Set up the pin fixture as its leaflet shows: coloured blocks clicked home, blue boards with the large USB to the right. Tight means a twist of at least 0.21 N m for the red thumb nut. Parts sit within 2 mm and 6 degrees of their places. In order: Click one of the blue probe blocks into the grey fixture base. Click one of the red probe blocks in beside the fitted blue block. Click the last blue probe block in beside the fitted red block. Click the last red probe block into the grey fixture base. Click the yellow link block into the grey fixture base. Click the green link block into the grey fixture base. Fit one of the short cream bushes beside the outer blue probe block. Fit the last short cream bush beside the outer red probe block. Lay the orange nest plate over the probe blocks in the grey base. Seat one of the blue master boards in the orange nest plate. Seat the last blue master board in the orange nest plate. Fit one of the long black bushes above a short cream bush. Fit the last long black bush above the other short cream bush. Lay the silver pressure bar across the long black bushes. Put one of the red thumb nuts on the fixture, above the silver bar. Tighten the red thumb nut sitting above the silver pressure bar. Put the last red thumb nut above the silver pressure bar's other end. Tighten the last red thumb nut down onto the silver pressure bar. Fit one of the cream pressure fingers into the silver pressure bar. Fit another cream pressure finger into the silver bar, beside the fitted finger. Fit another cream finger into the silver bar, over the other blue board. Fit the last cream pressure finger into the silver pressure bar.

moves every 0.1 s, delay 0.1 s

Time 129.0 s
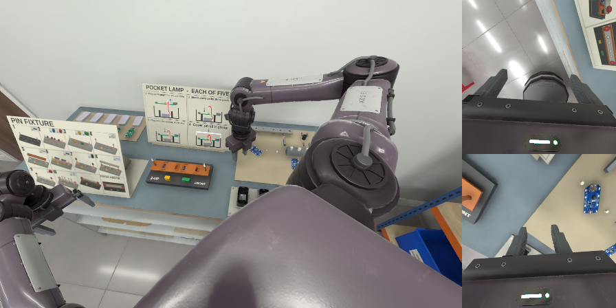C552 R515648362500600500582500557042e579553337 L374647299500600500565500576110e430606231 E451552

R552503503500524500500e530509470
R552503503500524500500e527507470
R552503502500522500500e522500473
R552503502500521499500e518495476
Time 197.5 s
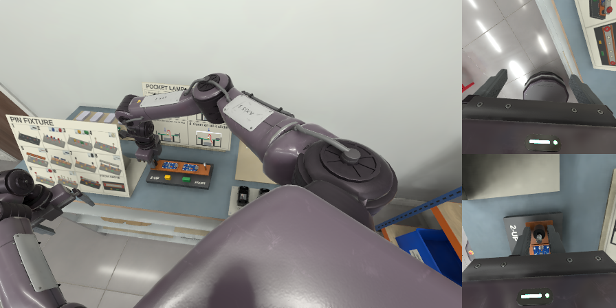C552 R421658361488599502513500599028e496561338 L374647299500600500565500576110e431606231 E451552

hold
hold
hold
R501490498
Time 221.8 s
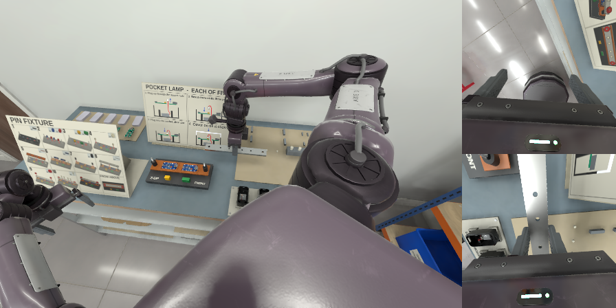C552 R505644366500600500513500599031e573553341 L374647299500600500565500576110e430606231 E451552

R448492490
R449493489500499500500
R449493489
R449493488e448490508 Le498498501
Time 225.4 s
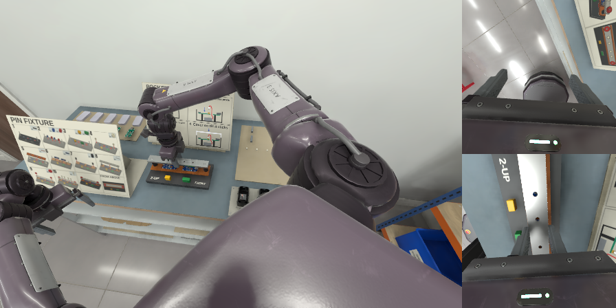C552 R448652357500600500512500599031e516552348 L374647299500600500565500576110e431606231 E451552

R500504499
R501504499
R501498499
hold
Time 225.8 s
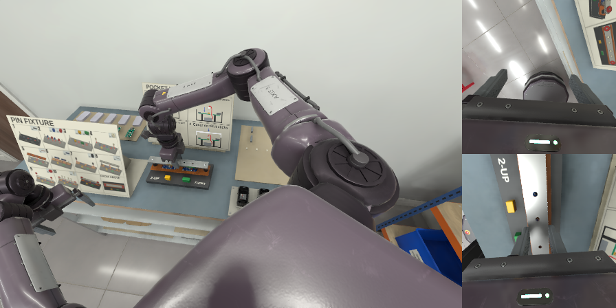C552 R448653357500600500512500599031e515553349 L374647299500600500565500576110e431606232 E451552

hold
hold
hold
hold
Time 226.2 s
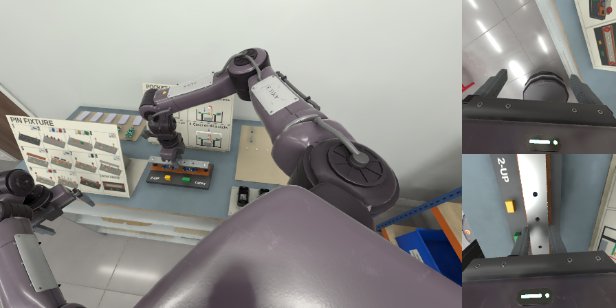C552 R448653357500600500512500599031e516552348 L374647299500600500565500576110e431606231 E451552

hold
R500498498
R500497498
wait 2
R501500499
R501502499
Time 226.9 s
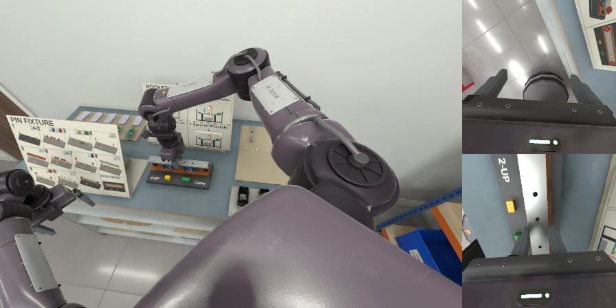C552 R448652357500600500512500599031e516552348 L374647299500600500565500576110e431606231 E451552

R500503499
R500502498
hold
hold
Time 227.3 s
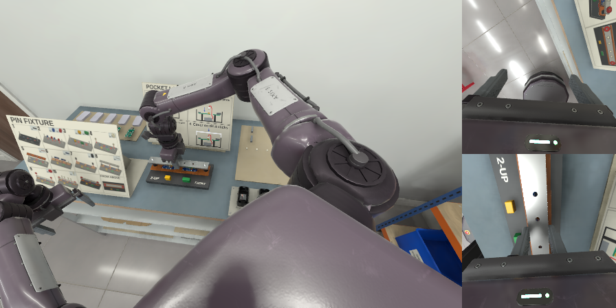C552 R448654357500600500512500599031e515553348 L374647299500600500565500576110e431606231 E451552

hold
R501501499
R501503499
hold
R500500498
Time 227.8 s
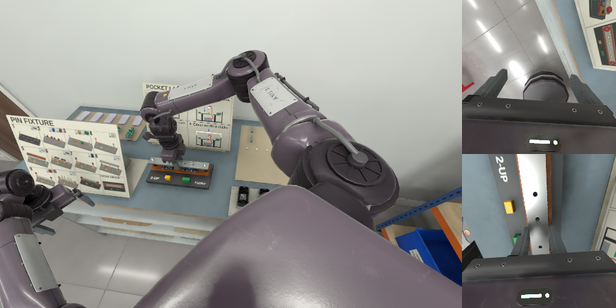C552 R448655357500600500512500599031e515554348 L374647299500600500565500576110e431606231 E451552

hold
hold
R500499499
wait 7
R500499498500500500510
R500499498500500500509
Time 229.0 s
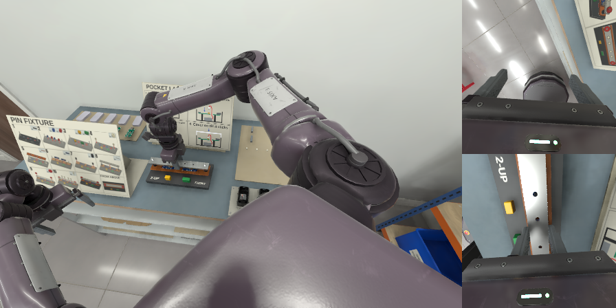C552 R448655357500600500512500599031e515554348 L374647299500600500565500576110e431606231 E451552

hold
hold
hold
R501500499
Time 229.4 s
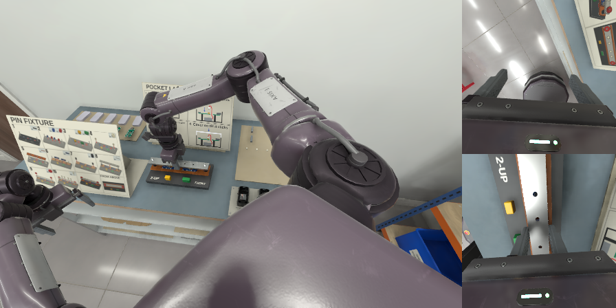C552 R448655357500600500512500599040e515554348 L374647299500600500565500576110e431606231 E451552

hold
R501499499
hold
hold
R502489498
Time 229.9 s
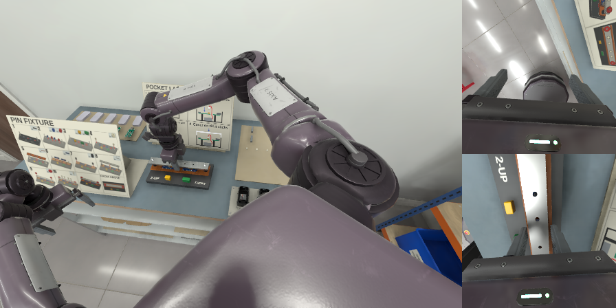C552 R448655357500600500512500599040e515554348 L374647299500600500565500576110e431606231 E451552

R505480498500500500506
R516476497
R530478496500499500500
R543485496500498500500
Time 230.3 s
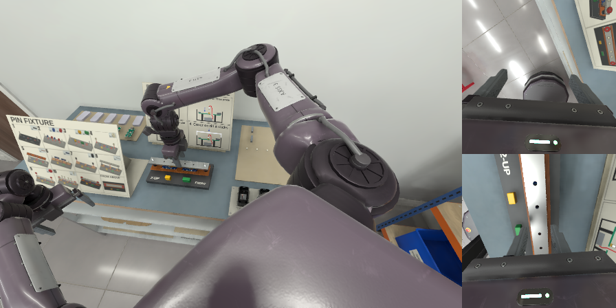C552 R455646356500600500511500599040e524550350 L374647299500600500565500576110e432606231 E451552

R551493496500496500500
R555500495500495500500e548499500
R555503495500495500500e549498497
R554504495500494499500
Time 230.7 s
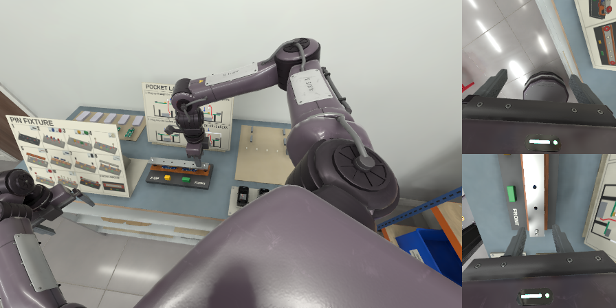C552 R478646355499600500505500600046e547549350 L374647299500600500565500576110e431606231 E451552

R554504495500493499500
R555504494500493499500
R555503495500492500500
R555503495500492500500
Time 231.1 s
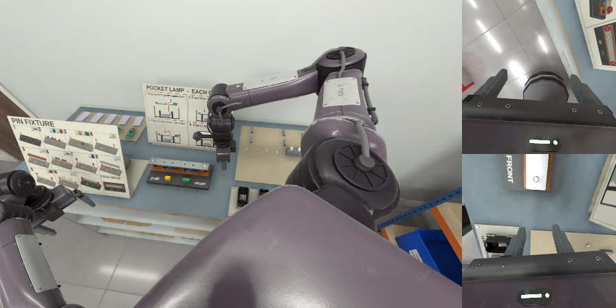C552 R499648353500600500495500600046e564551346 L374648299500600500565500576110e431606231 E451552

R555504495500492500500
R554504495500492500500e545510465
R554504494500492499500e542511462
R554504494500492499500e537508460
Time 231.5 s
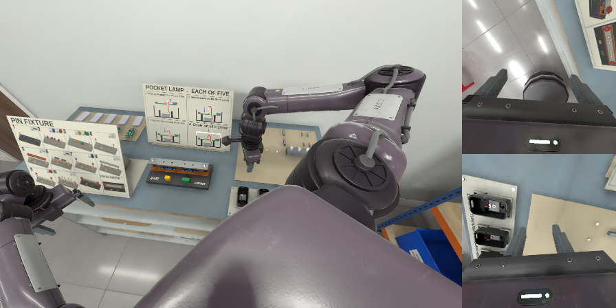C552 R523649352499600500483500599046e586553332 L374647299500600500565500576110e430605231 E451552

R554503495500493500500e532499459
R555503495500493500500
R555503495500493499500
R554504495501493499500
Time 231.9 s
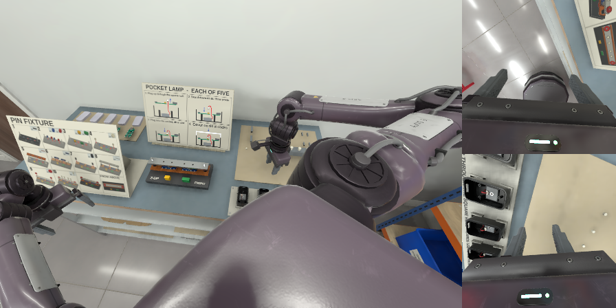C552 R547651350500600500472500596046e601554312 L374647299500600500565500576110e430606232 E451552

R554504496501494500500e514495462
R554506496500495500500e512496467
R552508495500496500500e507494475
R543512495500497500500e504496484
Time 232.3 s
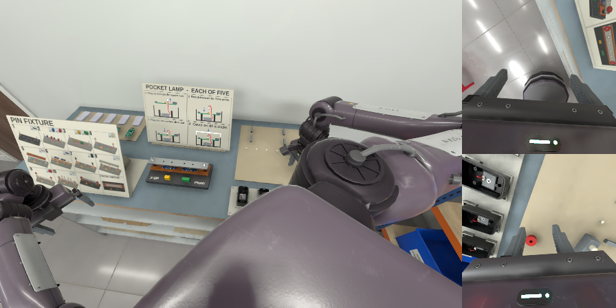C552 R570653348500600500464500593046e608552295 L373647299500600500565500576110e430606232 E451552

R533516497e502500492
R519517498500499499500e500502501
R508515498e499503505
R502509499
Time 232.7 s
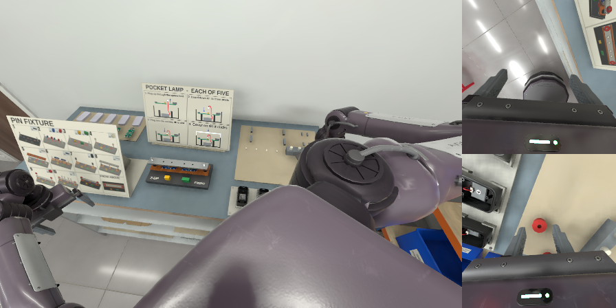C552 R582661347500600500461500592046e609551291 L373647299500600500565500576110e430606232 E451552

R500502499501500500500
hold
hold
R500504499
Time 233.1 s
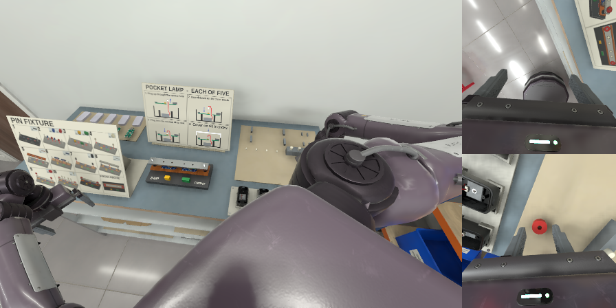C552 R583662347500600500461500592046e609552291 L373647299500600500565500576110e430606232 E451552

R500510499
R500511500
R500510500
R500506499
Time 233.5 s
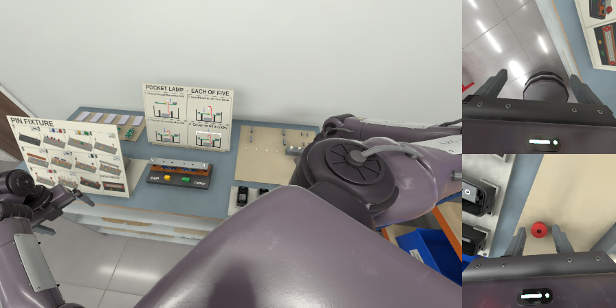C552 R583667348500600500461500592046e609553293 L373647299500600500565500576110e430606232 E451552

hold
hold
R501499498500500500460
R501499498500500500460
R500499499500500500460
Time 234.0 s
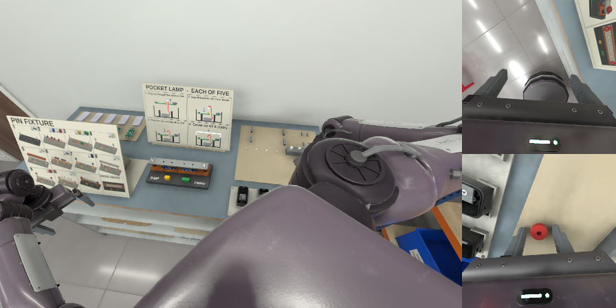C552 R583668348500600500461500592046e608553294 L373647299500600500565500576110e430606232 E451552

hold
R500499499500500500468
hold
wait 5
R498490498
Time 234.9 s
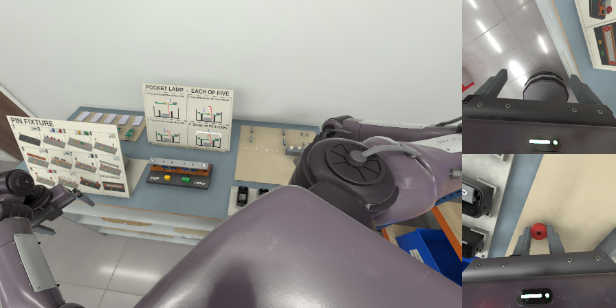C552 R583668348500600500461500592027e608553294 L373647299500600500565500576110e430606232 E451552

R494482498e502498494
R482480496
R469482494
R458486493
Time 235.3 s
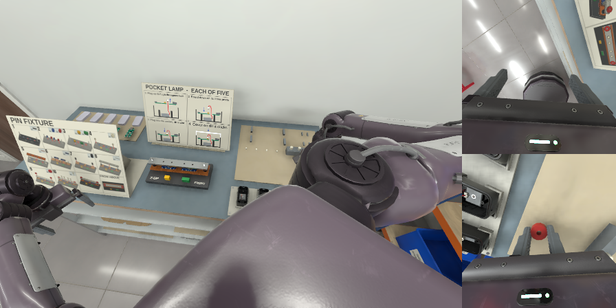C552 R577661347500600500461500592027e609552293 L373647299500600500565500576110e430606232 E451552

R452489492e495506519
R449490491e494507524
R448491490e490506531
R448492490e487506536
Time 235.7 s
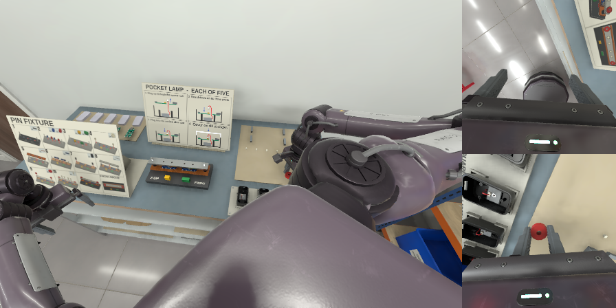C552 R556656344500600500461500592027e606554302 L373647299500600500565500576110e430606232 E451552

R448492491e482505541
R448491492
R448492492
R448492494
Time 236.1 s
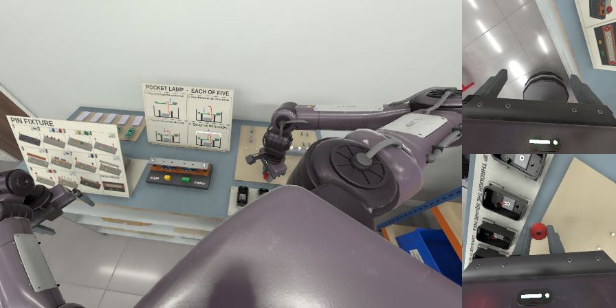C552 R533653340501600500461500592027e595555321 L374647299500600500565500576110e430606232 E451552

R448491495
R447491497
R447491499
R448491501
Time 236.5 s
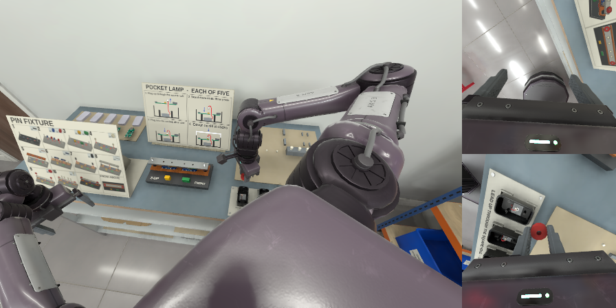C552 R510650339501600500461500592027e575552340 L374647299500600500565500576110e430606231 E451552

R448491502e446490526 Le498498501
R448491504e446490521
R448491506e445493515
R449492507e449494511
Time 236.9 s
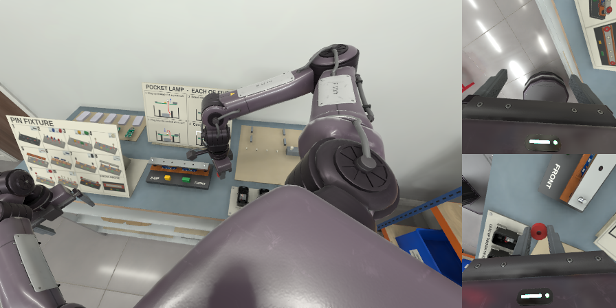C552 R490646341500600500461500592027e558550348 L374647299500600500565500576110e431606231 E451552

R449491509e449495506
R449491511e449493502
R450491513
R450491514
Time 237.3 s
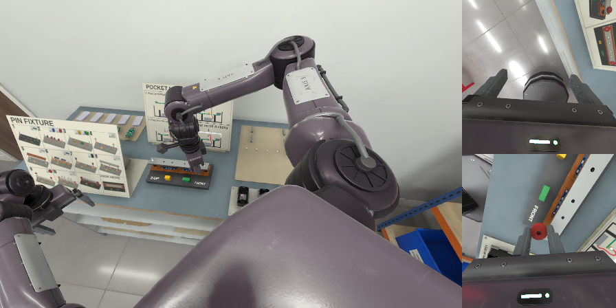C552 R468643345501600500461500592027e535546351 L374647299500600500565500576110e431606231 E451552

R451491514
R451492514e448494487
R451492514e446492482
R451492515e447498478
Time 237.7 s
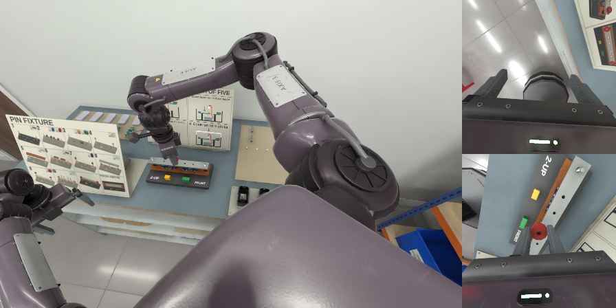C552 R446640352501600499461501592027e515545348 L374647299500600500565500576110e431606231 E451552

R453495515e447505473
R461502513
R469507509
R483512505
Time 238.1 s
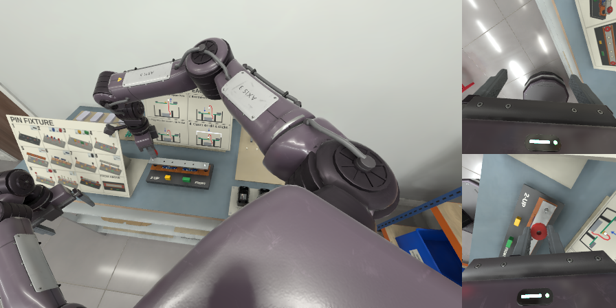C552 R424639359501600500461501592027e489547334 L375647299500600500565500576110e432606231 E451552

R496514501
R502509500
R503502499
hold
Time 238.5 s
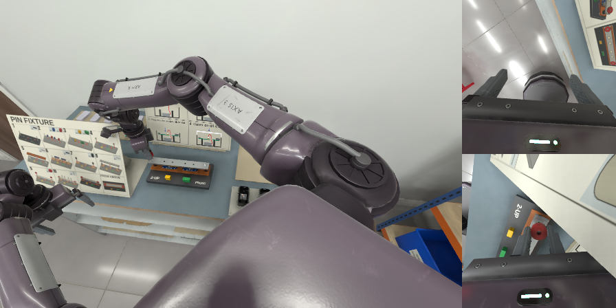C552 R420644361500600500461500592027e486550332 L375647299500600500565500576110e432606231 E451552

hold
hold
hold
R503500498
R504500498
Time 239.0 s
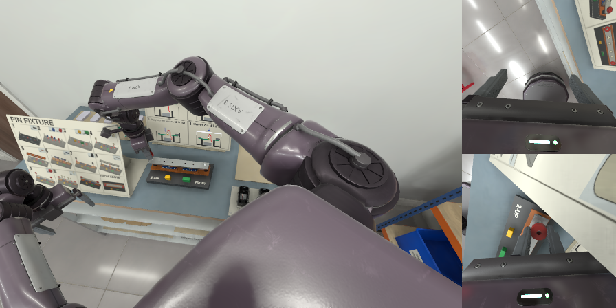C552 R421644361500600500461500592027e486550332 L375647299500600500565500576110e432606231 E451552

hold
hold
hold
R502502498
R502504498
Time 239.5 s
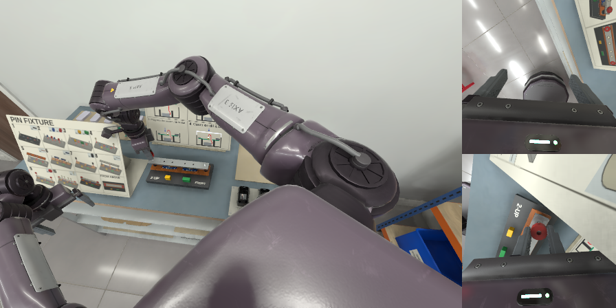C552 R421644361500600500461500592027e487551332 L374647299500600500565500576110e432606231 E451552

R502504499
R502502499
R502503498
R502505498
